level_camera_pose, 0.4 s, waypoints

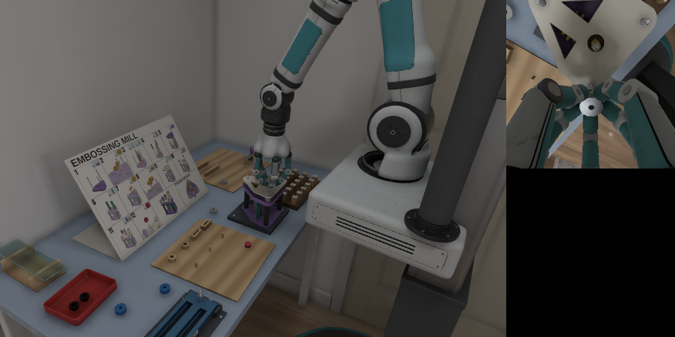R 74 510 905, 0 100 1, 69 1 -72, 21, tips 0 -17 147, 18 -5 147, 11 16 147, -11 15 147, -17 -6 146. Base. Camera 686, 2 46 89, 100 -5 0
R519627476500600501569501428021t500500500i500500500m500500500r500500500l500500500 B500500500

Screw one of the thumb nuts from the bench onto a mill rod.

R519628477500600501569501427006t500508496i490504495m492490494r507490494l510504494
